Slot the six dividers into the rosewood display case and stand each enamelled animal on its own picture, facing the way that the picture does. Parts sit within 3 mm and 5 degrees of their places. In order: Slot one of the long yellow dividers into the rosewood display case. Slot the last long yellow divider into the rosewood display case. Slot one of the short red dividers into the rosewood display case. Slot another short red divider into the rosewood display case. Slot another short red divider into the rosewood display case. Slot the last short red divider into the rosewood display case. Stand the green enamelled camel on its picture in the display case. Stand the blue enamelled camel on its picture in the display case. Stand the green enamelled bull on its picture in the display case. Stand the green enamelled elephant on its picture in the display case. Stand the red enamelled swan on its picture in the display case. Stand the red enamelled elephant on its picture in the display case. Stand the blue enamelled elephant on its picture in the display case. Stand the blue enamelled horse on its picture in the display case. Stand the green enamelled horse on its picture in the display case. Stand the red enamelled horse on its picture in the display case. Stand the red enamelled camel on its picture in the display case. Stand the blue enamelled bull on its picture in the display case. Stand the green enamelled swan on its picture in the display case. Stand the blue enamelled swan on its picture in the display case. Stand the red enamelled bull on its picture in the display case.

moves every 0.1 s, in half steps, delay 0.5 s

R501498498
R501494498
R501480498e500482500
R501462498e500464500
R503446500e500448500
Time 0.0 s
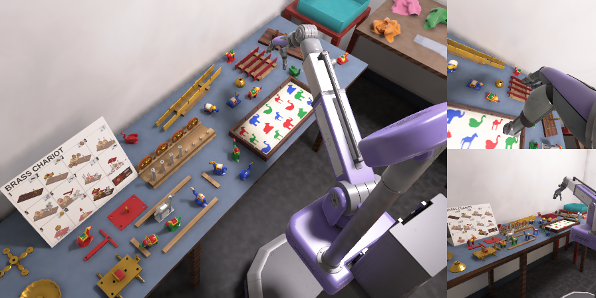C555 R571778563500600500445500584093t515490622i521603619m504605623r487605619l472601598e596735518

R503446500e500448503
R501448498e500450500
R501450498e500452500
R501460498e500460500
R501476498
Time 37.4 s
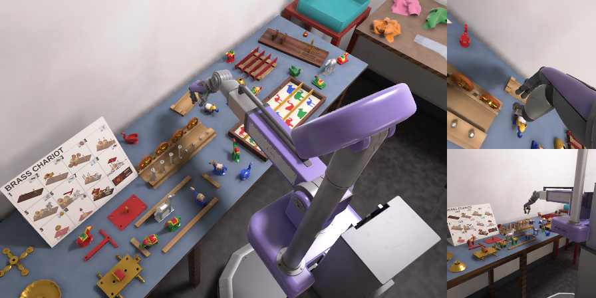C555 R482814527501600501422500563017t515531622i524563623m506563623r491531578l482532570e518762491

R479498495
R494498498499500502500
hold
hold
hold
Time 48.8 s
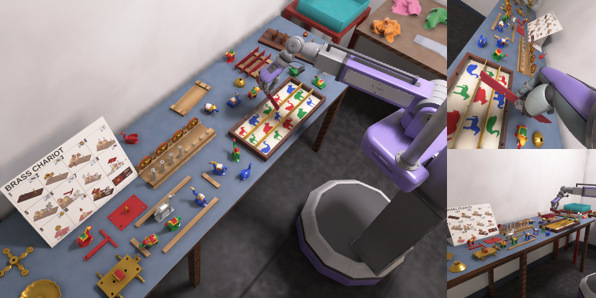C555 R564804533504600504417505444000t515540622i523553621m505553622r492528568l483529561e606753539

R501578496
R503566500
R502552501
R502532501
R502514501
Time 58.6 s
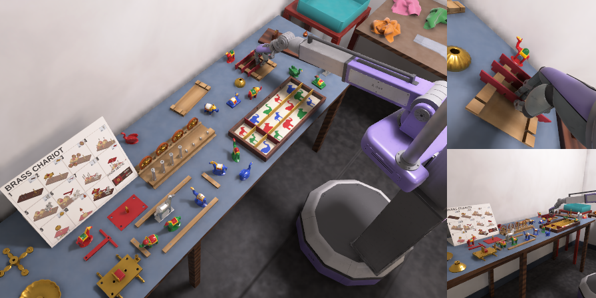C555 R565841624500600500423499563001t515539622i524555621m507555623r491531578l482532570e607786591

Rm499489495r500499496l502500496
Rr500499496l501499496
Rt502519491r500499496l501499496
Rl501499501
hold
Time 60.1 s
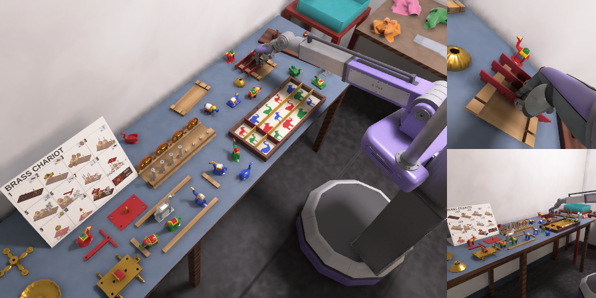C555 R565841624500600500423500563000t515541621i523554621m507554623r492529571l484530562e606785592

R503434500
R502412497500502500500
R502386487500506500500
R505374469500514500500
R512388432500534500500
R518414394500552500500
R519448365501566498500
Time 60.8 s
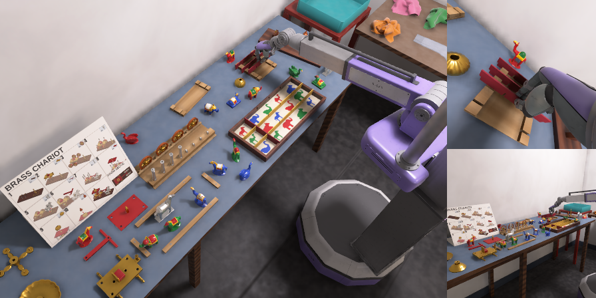C555 R565832624500600500423500563000t515541621i523554621m507553623r492529571l484530562e607776591

R520472354501572498500
R521490349500576500500
R521498352498574499500
R521500349498576499500
R521500352498574499500
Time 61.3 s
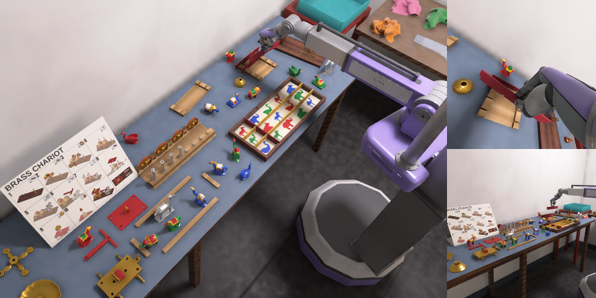C555 R567807608500600500442500582000t515541621i523554621m507553623r492529571l484530562e605755567

R520500351497574498500
R520502351497574498500
R519506358497570498500
R519518373497564498500
R512548412497544498500
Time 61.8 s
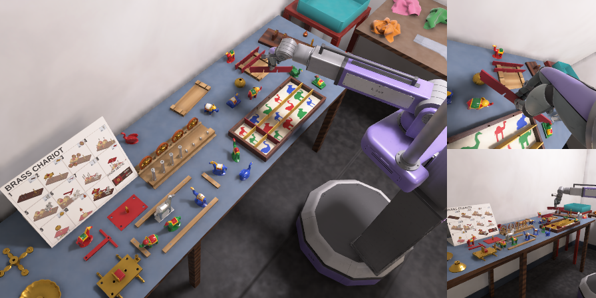C555 R572804571499600500504500600000t515541621i523554621m507553623r492529571l484530562e598754530

R505578452497524498500
R503588482497510498500
R502580494
R503566500
R502554501
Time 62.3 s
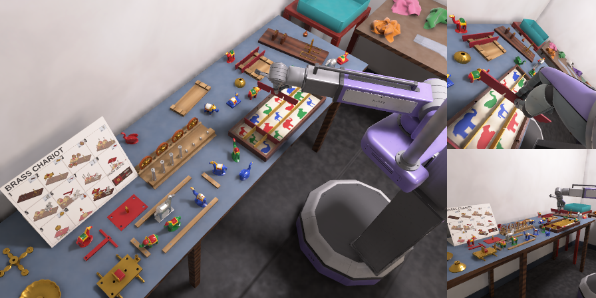C555 R577807536499600500559501581000t515541621i523554621m507553623r492529571l484530562e588757507

R502536501
R502518501
hold
hold
hold
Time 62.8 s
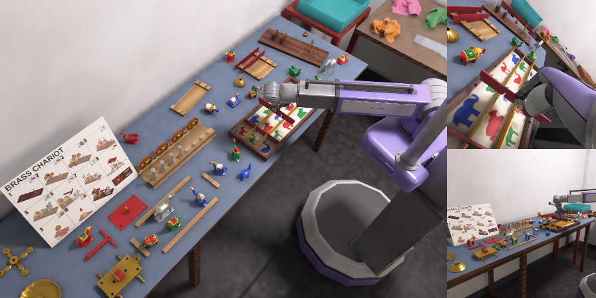C555 R577826532500600499565501576000t515541621i523554621m507553623r492529571l484530562e587773506

R501500498
R501506498501500498500
R501510498502500497500
R502510501501498496500
R502510501
R502510501498500499500
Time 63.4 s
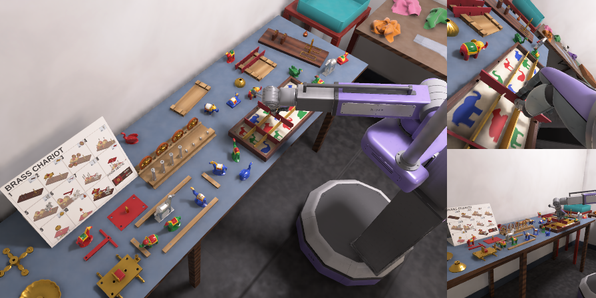C555 R577830532500600499565501576000t515541621i523554621m507553623r492529571l484530562e587775506

R500510500
R500510500
R502510501
R502510501
R502510501
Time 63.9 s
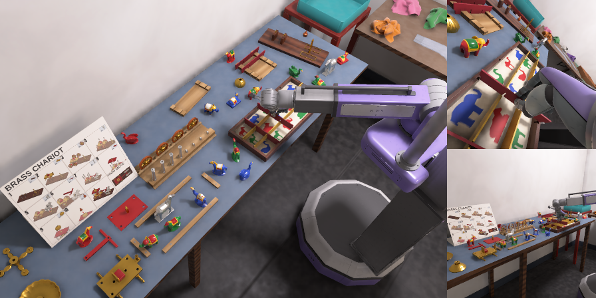C555 R577833532502600499564499577000t515541621i523554621m507553623r492529571l484530562e586778506

R502510501
R500506503
R499502502
R500504500
R503506500
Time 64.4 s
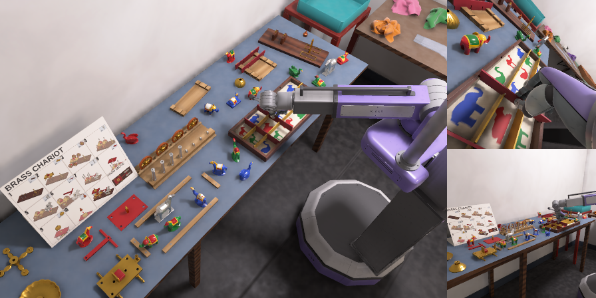C555 R577836532502600499564499577000t515541621i523554621m507553623r492529571l484530562e585781506

R503508500502500501500
R503510500502500504500
R504510498
R503508500
R503504500
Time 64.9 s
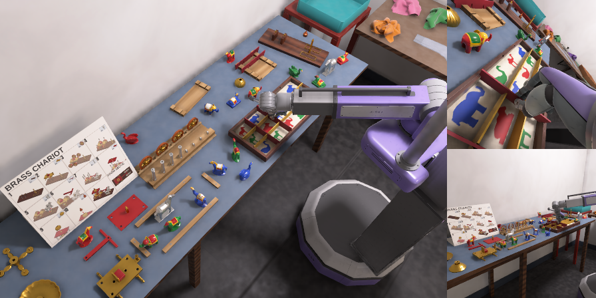C555 R576838533502600499564499577000t515541621i523554621m507553623r492529571l484530562e585782506

hold
hold
Rt502517493i499493498m498491496l500500502
Rt501507497i499497499m499496498r500500499l500500501
Rt500499500i500501500m501500500r500500501l501500500
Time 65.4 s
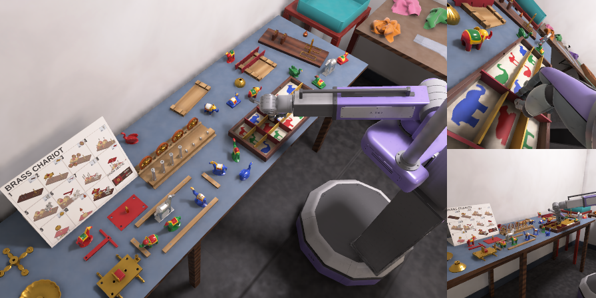C555 R577840533501600500564500577000t515541621i523554621m507553623r492529571l484530562e586784505

Rm501501500r500500499l501500500
Ri500501500r500500499
Rt500500499i500501500m500501499r500500499
Rt500498500i500502501m500502500
Rt500494500i500506502m500508500r500500501l500501502
Rt500492500i500507501m499508500r500501503l499501504
Rt500495500i501505501
Rm499502500r499501503l499502505
Ri501501500l499502504
Ri500501500r500501502l499502504
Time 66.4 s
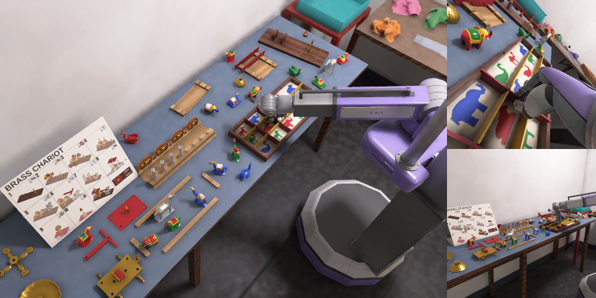C555 R577841532501600500564500577006t515537621i523558622m508558623r492529572l484530562e586784505

R500498503r500501502
Rr500501501
Rl500500501
hold
hold
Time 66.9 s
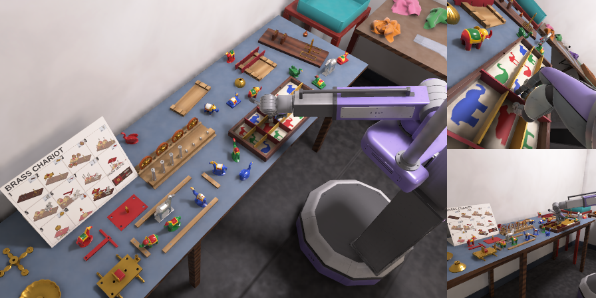C555 R577841532501600500564500577017t515532621i524563623m507564623r491530577l482532568e586784505

R500484500l501500501
R500464500
R503436500
R503412502500498500500
R499390519502492501500
R494382542500482500500
R485402581500464500500
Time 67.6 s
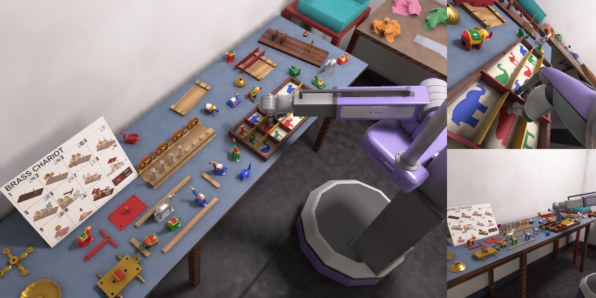C555 R576839533501600500564500577017t515532621i524563623m507564623r491531578l482532570e586782505

R479432613500448500500
R475462636502438501500
R474482642502434501500
R473494646502432501500
R473498646502432501500
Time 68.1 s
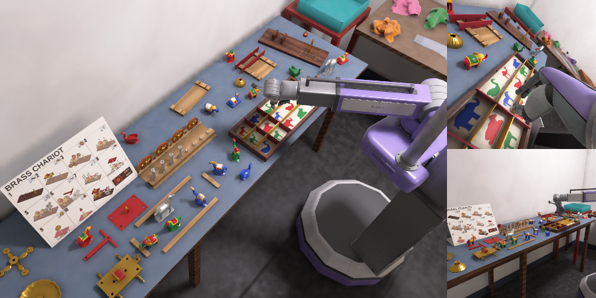C555 R576817536500600500560500580017t515531621i524563623m507564623r491531578l482532570e587765508

R474498647503432502500
R473498649502430504500
R473498646502432504500
R474498647502432504500
R475498643500434503500
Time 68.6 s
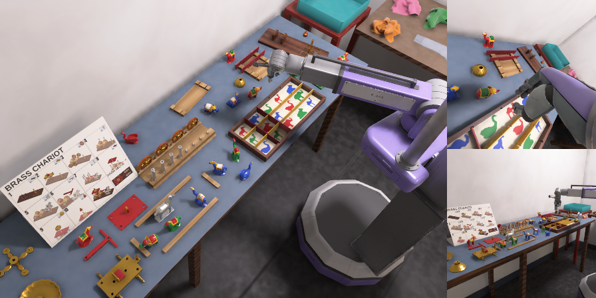C555 R568808572501600499507501600017t515532621i524563623m507564623r491531578l482532570e594757538

R477498634500438503500
R481504615502448504500
R486512591502458504500
R492526556502474501500
R497536525
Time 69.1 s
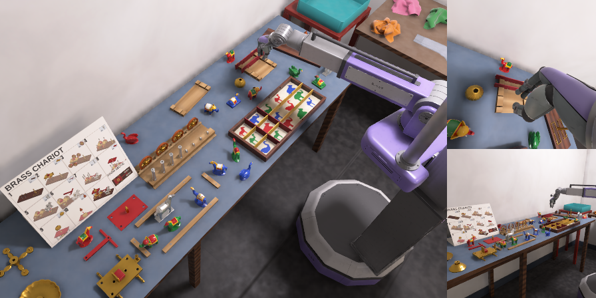C555 R561808608501600499450501586017t515532621i524563623m507564623r491531578l482532570e598757575

R502530504
R504518501
hold
hold
hold
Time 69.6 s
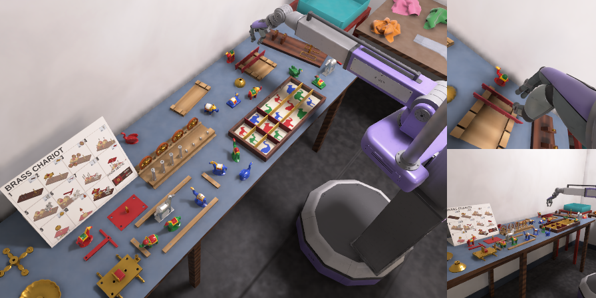C555 R556811630501600500422501563017t515532621i524563623m507564623r491531578l482532570e598761598

hold
hold
hold
R504496498
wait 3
R504508498
R505524496
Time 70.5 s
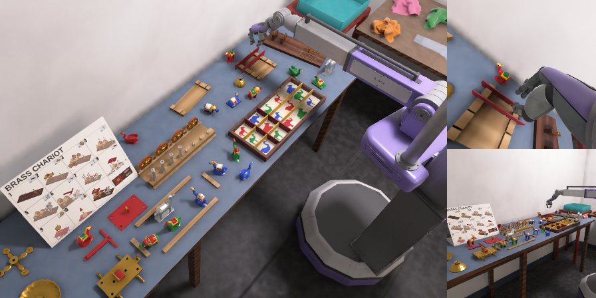C555 R557815631501600500423501563017t515532621i524563623m507564623r491531578l482532570e598763598

R505550496
R507570498
R506580499
R504578498
R501564498
R501546498
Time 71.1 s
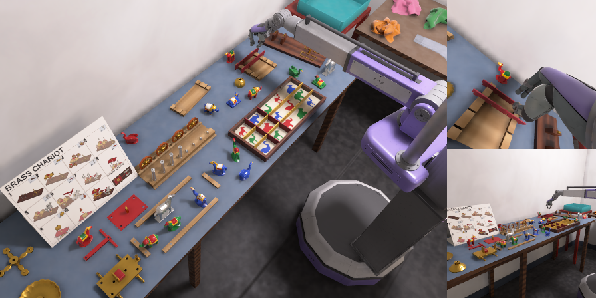C555 R557819630501600500423500563017t515532621i524563623m507564623r491531578l482532570e599768598

R503526500
R503510500
hold
hold
hold
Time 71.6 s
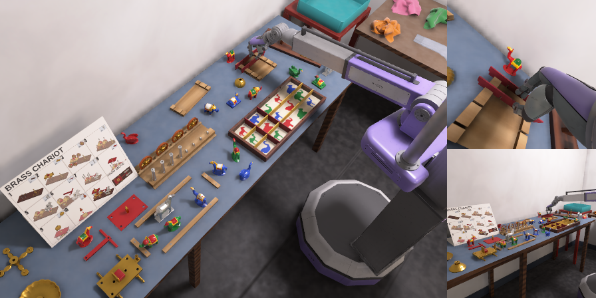C555 R557836630501600500423501563017t515532621i524563623m507564623r491531578l482532570e599781598

R503502500t500502500i500495499m499497500
R504506501t500504501i500494499m499495500
Rm500495500
Rt500504500m500495500
R503496500500500503500t500505500i500496499m500495500
Rt500505500i500496499m500495500
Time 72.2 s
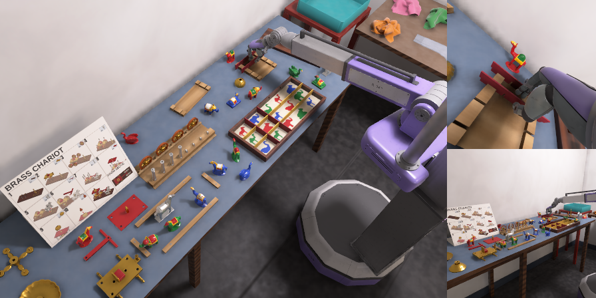C555 R557840630501600500423500563017t515532621i524563623m507564623r491531578l482532570e599785598

Rt500505500i500496499m500495500
Rt500501499i500499500m500499500
Rt501509496i499497499m500497498r500499498l500500499
Rt502516493i498493498m499493496r500499496l501499497
Rt502521490i498491496m499490494l502499496
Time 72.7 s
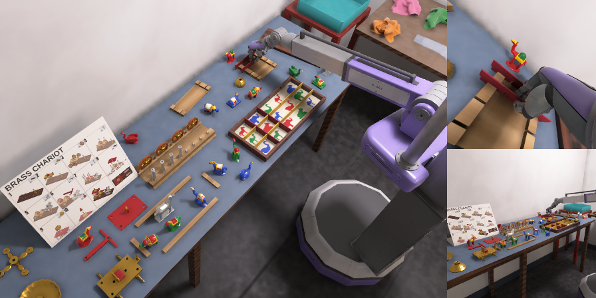C555 R558841630500600500423500563003t515538622i524556621m506556623r491531578l482532570e599786598

Rt502519491i498491497r500499496l502499496
Rt502519491i498491497m499490495r500499496l502500496
Rr500499496l501499496
Rr500499496l501499496
Rt503519491l501499501
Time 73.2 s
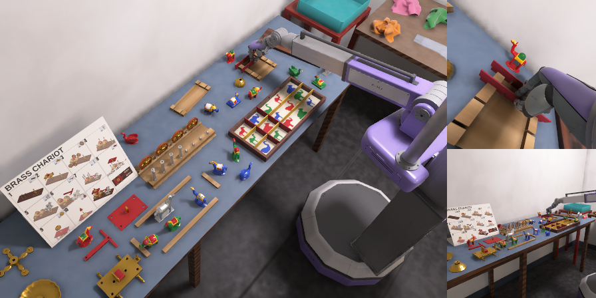C555 R558841630500600500423500563000t515540622i523554621m506554623r491531576l482532568e599786598

hold
hold
hold
hold
hold
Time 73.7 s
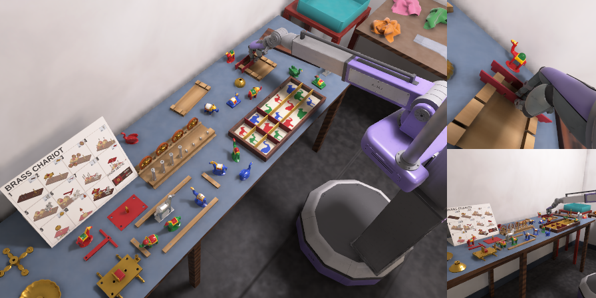C555 R558841630500600500423500563000t515541621i523553621m505553622r492529572l484530563e599786598

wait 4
R501482498
R501464498
R503438500
R504416498500502500500
R506390492500506500500
R512376477500512500500
R527386443498532499500
R541412406498552499500
R550444381498566499500
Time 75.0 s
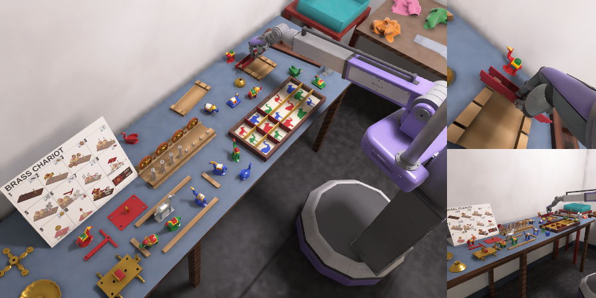C555 R558830630500600500423500564000t515541621i523553621m505553622r492529572l484530563e599777598

R557470371498572499500
R559488368498576499500
R559496365498578499500
R560500363498578499500
R559500365498578499500
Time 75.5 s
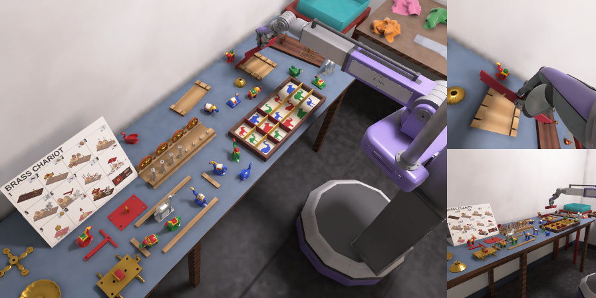C555 R565806613500600499447500585000t515541621i523553621m505553622r492529572l484530563e602756576

R560500363498578499500
R559502365497576498500
R556510375497572498500
R547522391497562498500
R533552425497542498500
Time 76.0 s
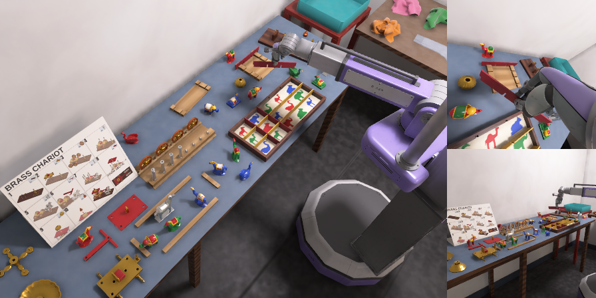C555 R579805580498600499511501599000t515541621i523553621m505553622r492529572l484530563e603754541

R518578461497522498500
R507586488
R502578497
R501564498
R502550501
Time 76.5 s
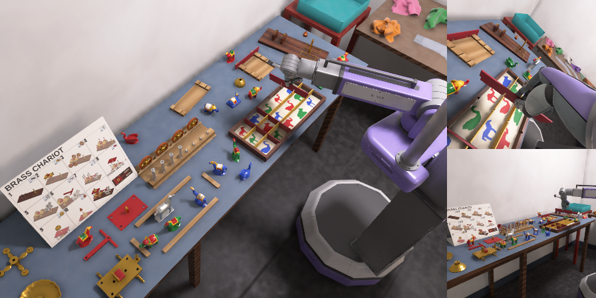C555 R590808553497600500560502580000t515541621i523553621m505553622r492529572l484530563e603756522

R502532501
R503516500
R503504500
hold
hold
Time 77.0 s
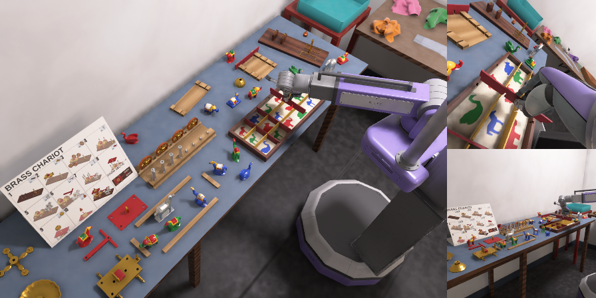C555 R592828550498600499564502577000t515541621i523553621m505553622r492529572l484530563e602773520

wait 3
R500500500
hold
hold
R502498501
hold
hold
R503500500
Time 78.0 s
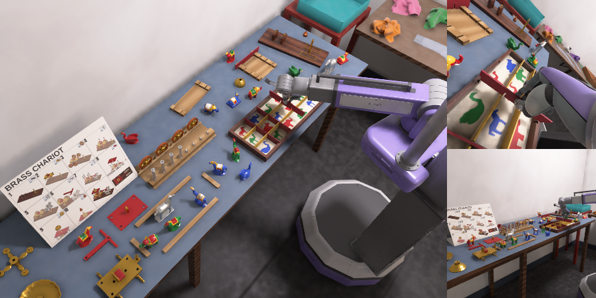C555 R592831550498600499564502577000t515541621i523553621m505553622r492529572l484530563e601775520

R503506500
R503510500
R502512501500500497500
R502510501
R502510501
R502510501498500499500
R502510501
R503510500
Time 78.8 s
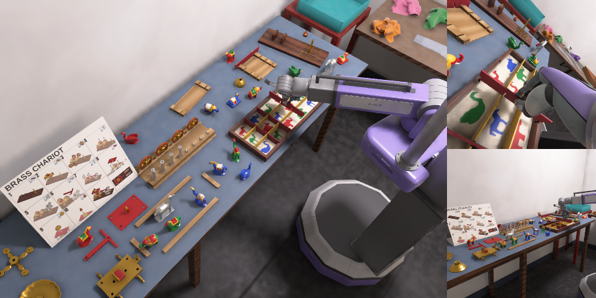C555 R592832550498600499564502577000t515541621i523553621m505553622r492529572l484530563e601777520

R503510500
R503510500
R502508501
R499504502
R499502502
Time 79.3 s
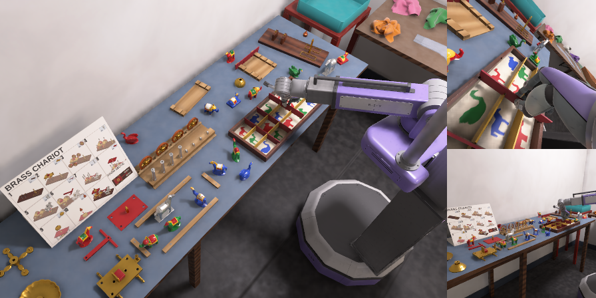C555 R592835550500600498564502577000t515541621i523553621m505553622r492529572l484530563e600779520

R502506501500500503500
R502508501
R503510500502500504500
R503510500
R502510501
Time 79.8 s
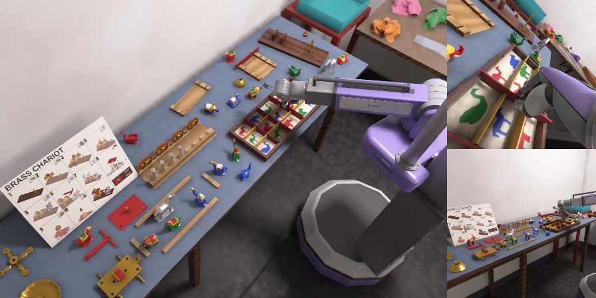C555 R591837550500600498564502577000t515541621i523553621m505553622r492529572l484530563e600781521

R502506501502500501500
hold
hold
Rt502512495i499495498m500494497r500500499l500500501
Rt500502500i500499500m500499500r500500499l500500501
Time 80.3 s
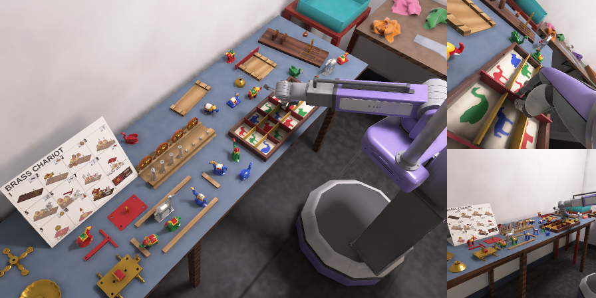C555 R592840550498600499564502577000t515541621i523553621m505553622r492529572l484530563e601783520

Rt500499500i500501500m500501500r500500499l501500500
Rr499500500l501500500
Rt500500499i500501500m500501499r499500500
Rt500500499i500501500m500501499r500500499
Rt500496500i500504501m500504500r500500499
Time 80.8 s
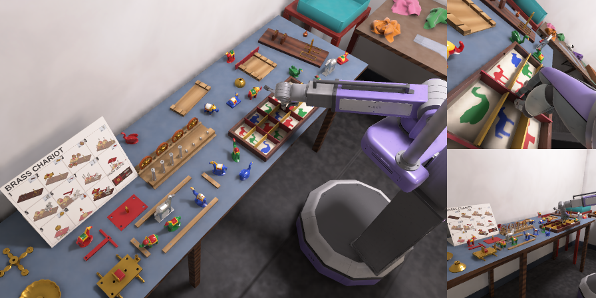C555 R592841550497600500564502577000t515540621i523553621m505553622r492529572l484529563e601784520

Rt500492500i500509502m500508501r500501502l500500502
Rt500494501i500507502m501507501r500501503l499502506
Rr500501503
Rr500501503
Rm501501500l500501502
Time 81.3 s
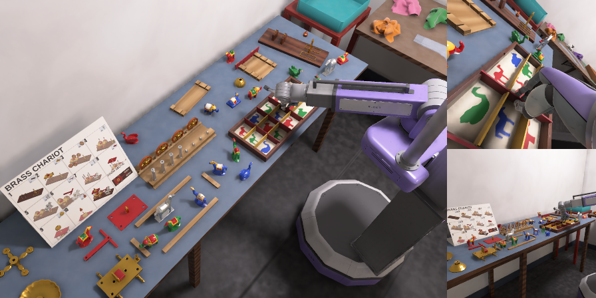C555 R592841550497600500564502577004t515537621i523556621m505556622r492529572l484529562e601784520

R501492498l500501502
R503480500r500500501l500501502
R502460501l500501502
R502432501
R498408506500496500500
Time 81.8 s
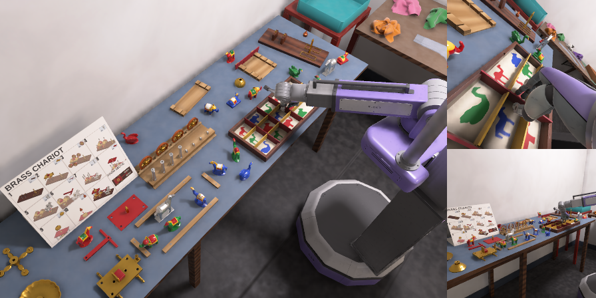C555 R592841550497600500564502577017t514531622i523563623m506563623r492531577l482531568e601784520

R494388518500490500500
R482386541500478500500
R465408576500460500500
R449438607501444498500
R442464624501436498500
